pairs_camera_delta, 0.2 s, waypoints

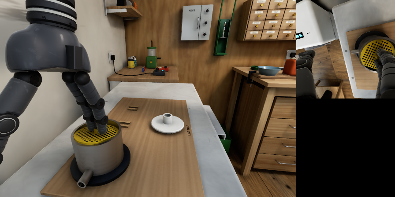R -151 71 248, -9 98 20, 41 -15 90, 152, tips 0 -92 177, 15 92 178, -15 92 178. Camera 287, -1 -93 -37

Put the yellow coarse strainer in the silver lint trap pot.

position x=+0 y=+13 z=+4 rotation rx=+0.0 ry=+0.0 rz=+0.0 thumb thumb_x=+0 thumb_y=+0 thumb_z=+0 index index_x=+0 index_y=-1 index_z=+0 middle middle_x=+0 middle_y=-1 middle_z=+0
